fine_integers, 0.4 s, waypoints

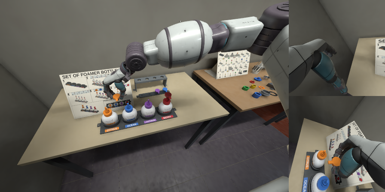R 630 32 211, 1 2 -100, 50 86 2, 32, tips 22 32 152, 33 85 154, 8 85 154. L 604 461 401, -1 0 -100, -73 -68 1, 119, tips 21 14 152, 30 -130 154, 6 -130 154. Base. Head -14 44. Camera 215 -21 578, 70 -18 -69, -25 -97 0
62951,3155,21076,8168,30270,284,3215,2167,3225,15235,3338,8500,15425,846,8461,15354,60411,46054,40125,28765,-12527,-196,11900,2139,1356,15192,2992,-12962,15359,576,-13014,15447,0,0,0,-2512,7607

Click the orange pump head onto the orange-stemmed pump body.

60568,9894,21785,8170,30245,474,1717,2494,6328,14208,3144,6902,14999,798,7208,14900,60419,46059,40144,28753,-12528,-170,11900,2136,1352,15193,2991,-12958,15360,575,-13009,15449,2,12,1,-2507,7606
